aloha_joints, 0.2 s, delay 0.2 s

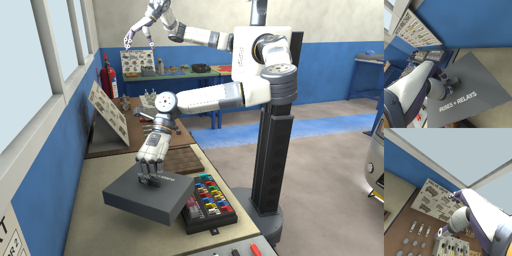R joints 99 24 -69 92 -115 99 -118, 596 -63 1261, 0 0 -100, 100 0 0, 96, tips 15 -12 123, 21 106 124, 4 106 125, -13 107 122, -28 104 102. L joints 66 66 -79 83 41 -71 85, 594 541 945, 3 5 -100, -55 -83 -5, 0, tips 15 -37 124, 16 -58 125, 7 -45 63, -10 -42 56, -22 -42 51. Torso joints 763. Base. Camera 579 1133 1352, -17 -90 -39, -98 19 0
[1.152, 1.150, -1.378, 1.456, 0.708, -1.235, 1.492, 0.00, 0.015, -0.037, 0.124, 0.016, -0.058, 0.125, 0.007, -0.045, 0.063, -0.010, -0.042, 0.056, -0.022, -0.042, 0.051, 1.736, 0.427, -1.210, 1.614, -2.002, 1.723, -2.068, 1.00, 0.015, -0.012, 0.123, 0.021, 0.106, 0.124, 0.004, 0.106, 0.125, -0.013, 0.107, 0.122, -0.028, 0.104, 0.102, 0.763, 0.000, 0.000, 0.000]

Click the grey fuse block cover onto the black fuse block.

[1.084, 1.360, -1.384, 1.696, 0.720, -1.041, 1.360, 0.00, 0.021, -0.076, 0.101, 0.025, -0.018, 0.099, 0.007, -0.045, 0.063, -0.011, -0.042, 0.056, -0.021, -0.042, 0.051, 1.737, 0.428, -1.210, 1.615, -2.003, 1.723, -2.068, 1.00, 0.015, -0.012, 0.123, 0.021, 0.106, 0.124, 0.004, 0.106, 0.125, -0.013, 0.107, 0.122, -0.028, 0.104, 0.102, 0.763, 0.000, 0.000, 0.000]
